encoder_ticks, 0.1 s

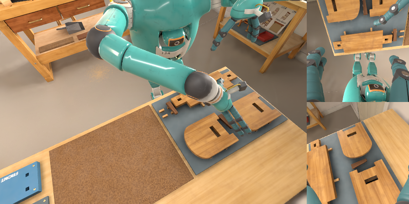R joints 124 49 -96 76 -35 47 -136, 597 49 963, 2 70 -71, 98 -15 -12, 126, tips 0 -101 126, 12 102 129, -12 102 129. L joints 122 58 -53 104 -67 113 -9, 426 110 1094, 0 0 -100, 0 -100 0, 126, tips 0 75 145, 12 -74 147, -12 -74 147. Torso joints 398. Base. Camera 825 -279 1445, -57 11 -81, 29 95 -8
3456,2600,951,2911,1646,2587,502,126,0,-101,126,12,102,129,-12,102,129,3438,2707,1444,3232,1289,3334,1950,126,0,75,145,12,-74,147,-12,-74,147,398,0,0,2048

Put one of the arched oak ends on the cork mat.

3452,2561,961,2851,1536,2696,469,126,0,-102,125,12,102,129,-12,102,129,3440,2707,1445,3231,1290,3335,1950,126,0,75,145,12,-74,147,-12,-74,147,397,0,0,2048
